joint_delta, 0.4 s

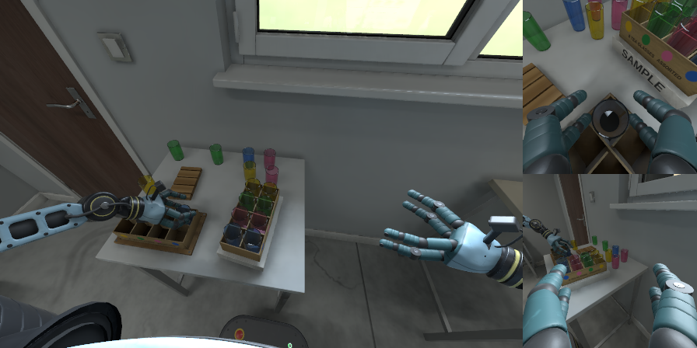R joints -25 18 40 135 -78 79 -144, 370 -247 265, 57 79 -22, 81 -58 -2, 112, tips 19 -66 131, 19 66 131, -19 66 131, -19 -66 131. L joints 84 99 -118 121 -72 22 -137, 404 311 95, 50 -49 -71, -70 -72 1, 61, tips 19 39 131, 19 -38 131, -19 -34 130, -19 34 131. Torso joints 751. Base. Camera 128 14 629, 65 11 -75, 16 -99 0

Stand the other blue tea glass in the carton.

L502507509507492510511501t500500500i500500500m500496500r500505500 B500500500
